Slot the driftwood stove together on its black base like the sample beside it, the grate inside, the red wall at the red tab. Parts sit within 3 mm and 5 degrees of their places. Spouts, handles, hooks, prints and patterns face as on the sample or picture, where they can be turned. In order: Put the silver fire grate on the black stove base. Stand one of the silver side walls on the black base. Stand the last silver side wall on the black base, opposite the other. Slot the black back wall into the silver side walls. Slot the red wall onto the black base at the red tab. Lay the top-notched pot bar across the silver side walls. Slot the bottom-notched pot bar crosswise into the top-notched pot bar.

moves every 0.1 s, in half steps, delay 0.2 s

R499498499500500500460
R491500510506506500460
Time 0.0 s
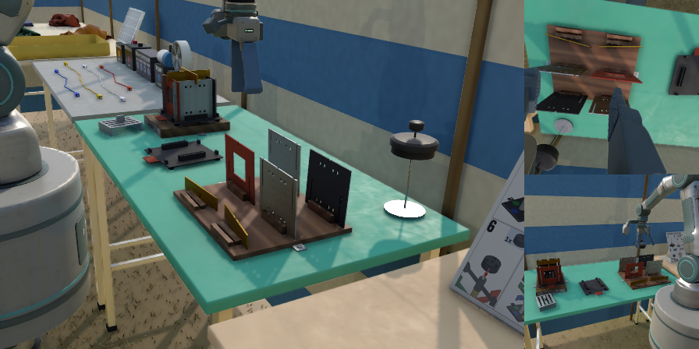C521 R492563536499600500469500595090e420452495

R478504526511514500460
R462510547518524501460
R448516566524532503478
R438518582528540504500
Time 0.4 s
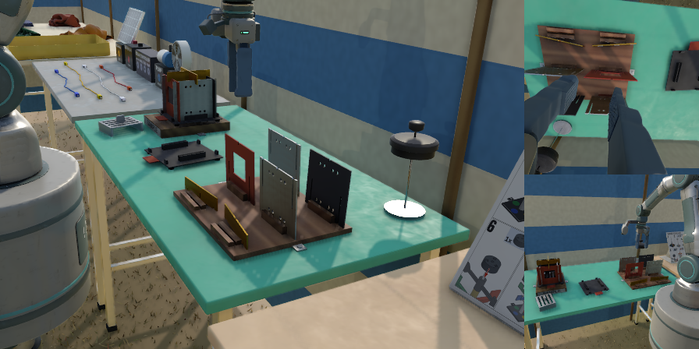C521 R490564540499600504475496597048e419451495

R432520592533546506500
R428520599531548507500
R426522601530550511500
R425522602529550513500
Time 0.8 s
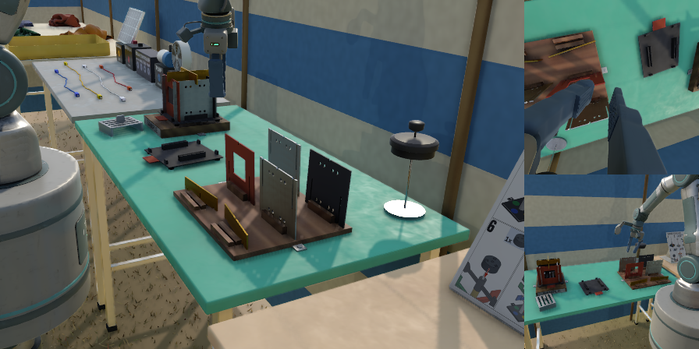C521 R477569556500597524504476597028e415450496

R423524601527552514500
R422522602525552515500
R422522602522550515500
R422524602520548513500
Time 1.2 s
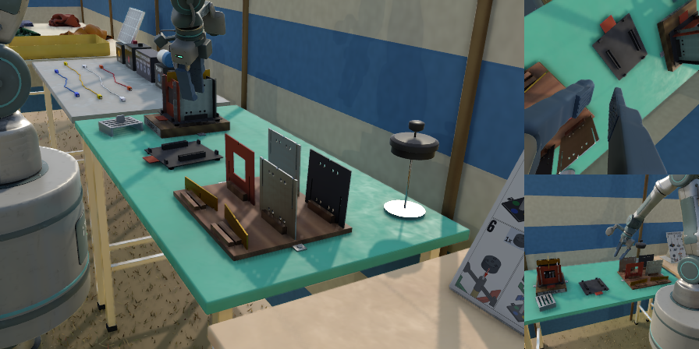C521 R465573574503592538535463586028e411450500

R422524599519548515500
R423522598518548513500
R428520596516548512500
R432518592516546512500
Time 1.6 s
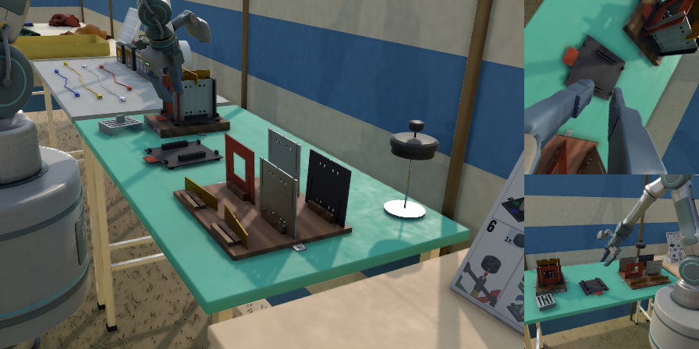C521 R447579597511587549568458560028e408452510

R434516586516542512500
R436514585515542511500
R434518586516544509500
R433520591517548511500
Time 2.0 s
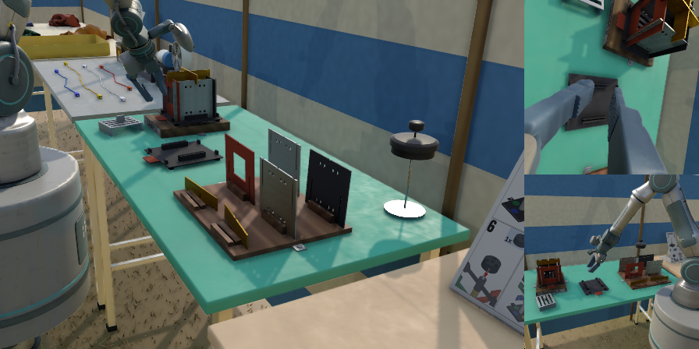C521 R434584615520583552586460531028e402457522

R430522593519550512500
R429524592520552513500
R430526591522552512500
R433526588523552513500
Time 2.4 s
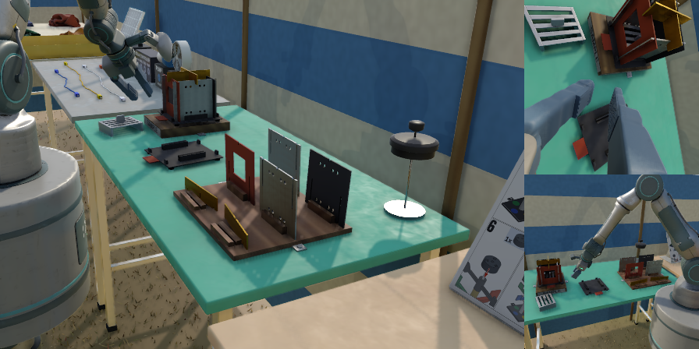C521 R423589632531579553593464500028e394465536

R434526583523552513500
R438528579523552516500
R439530575523550516500
R445532569523546516500
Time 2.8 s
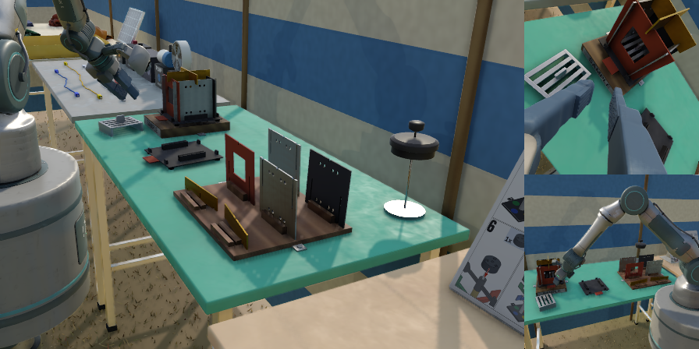C521 R409595650543575550588475460028e383478551

R450534560522542517500
R464536545518532513500
R476536529512518508500
R488528513507508504500
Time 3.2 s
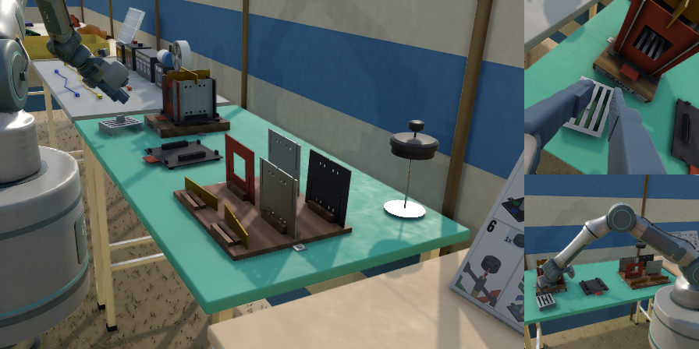C521 R397603666551574544569495428028e374494562

hold
hold
hold
hold
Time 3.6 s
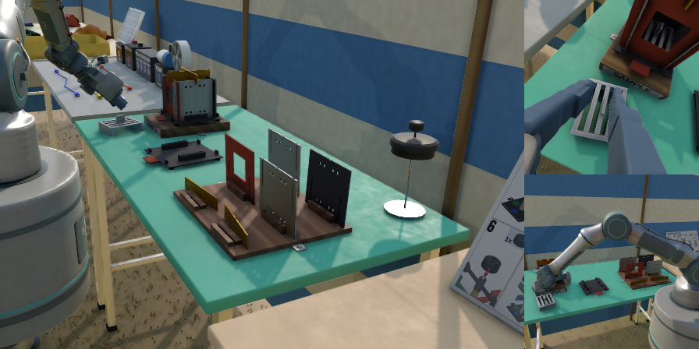C521 R395608669552573544564500424028e372501566

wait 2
R498496496
hold
R498494496
R498496496
hold
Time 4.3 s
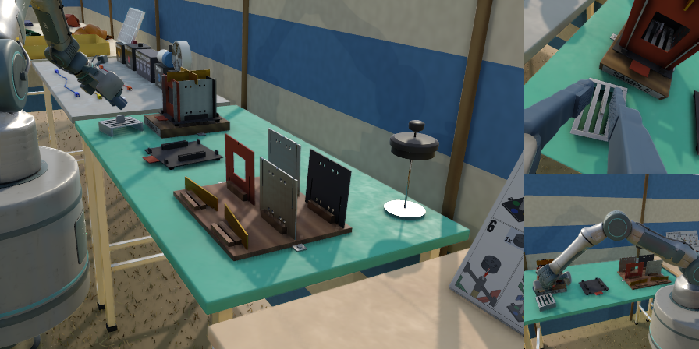C521 R395608669552573544565500424028e372501566

hold
R504508498
R510520501
R509534502
R503538503
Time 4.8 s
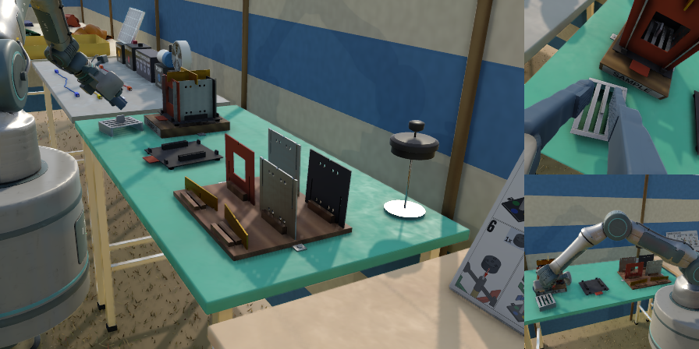C521 R395608669552573544565500424028e372501566

R496536502
R496526502
R496514499
R499502499
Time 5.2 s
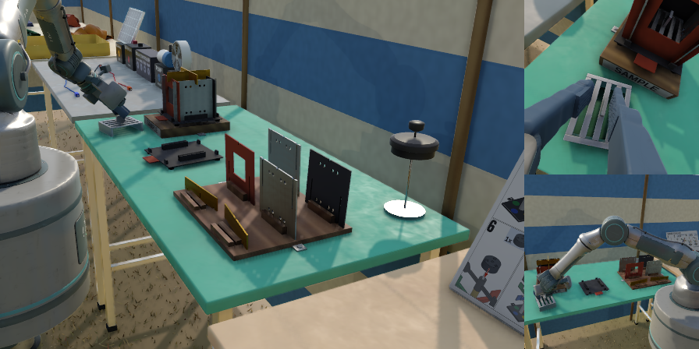C521 R396616670552573544565500424028e372507568

hold
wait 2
R500496497500500500472
hold
hold
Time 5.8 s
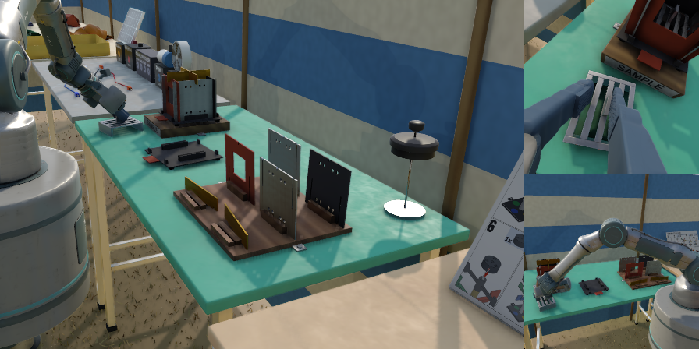C521 R395618670552573544565500424028e372509569

hold
hold
hold
R497494497
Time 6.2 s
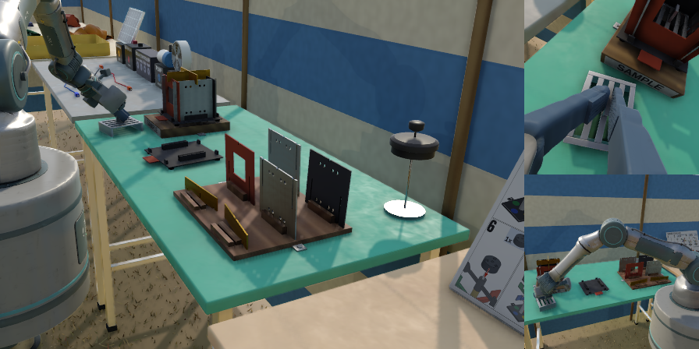C521 R396618670552573544565500424005e372509569

R497484497
R498470496
R505444491
R512424484
R528414466500502500500
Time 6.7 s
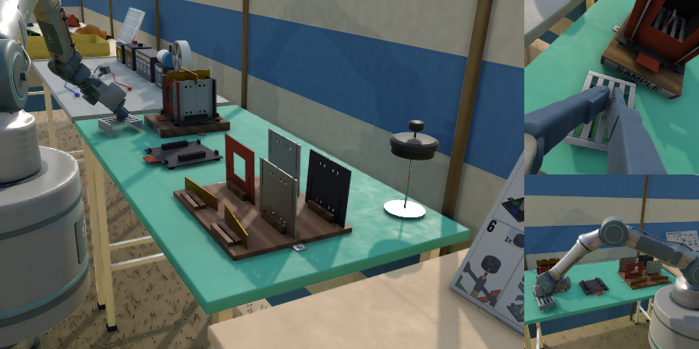C521 R395615670552573544565500424005e372507569

R545418449
R561432434500504500500
R569448428
R573464423499506499500
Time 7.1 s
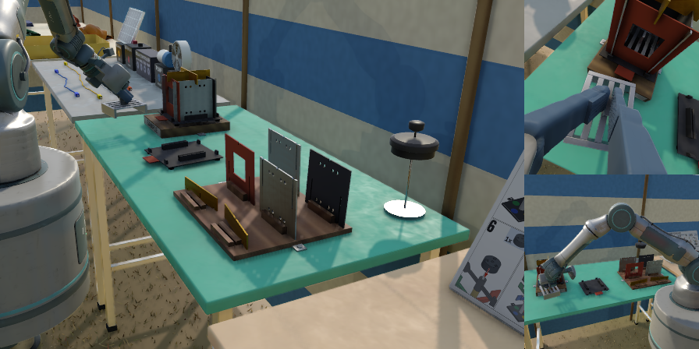C521 R402600663552573544565500424005e375493562

R576474420499506499500
R576482418500506500500
R577488416500506500500
R577492416499506499500
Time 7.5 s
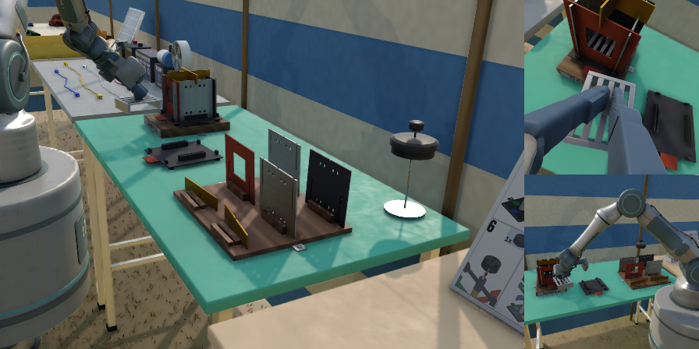C521 R418594648553573542562500422005e383480553

R576496418499506499500
R576500418500506500500
R576504418500506500500
R576512420500506500500
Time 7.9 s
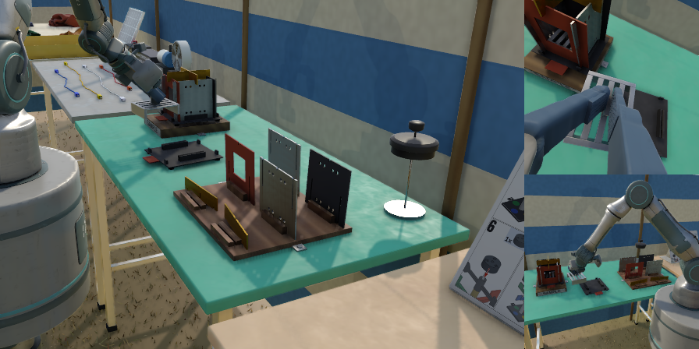C521 R433593632555573540559500420005e391472546

R572524422499506499500
R561540434
R546550447
R527552468501502499500
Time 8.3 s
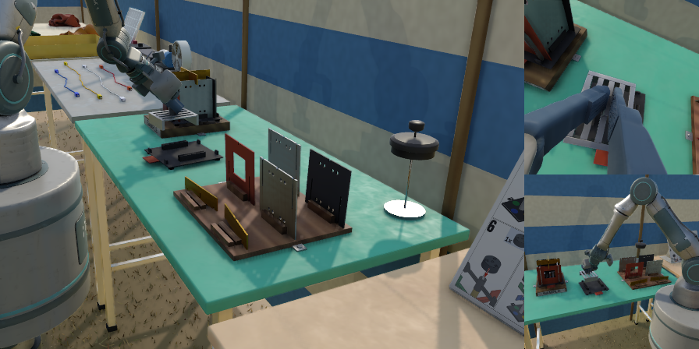C521 R449597616556574538557500418005e400469541

R511542483
R501522493
R498504496
hold
